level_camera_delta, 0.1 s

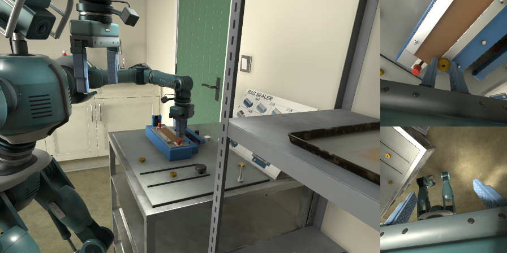R -190 98 568, 0 100 0, -20 0 -98, 110. L -18 377 1047, 0 100 1, 60 0 80, 24. Base. Camera 481, 2 31 95, 100 -5 0

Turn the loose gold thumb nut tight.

R500500500 L500500500500500500494 B500500500
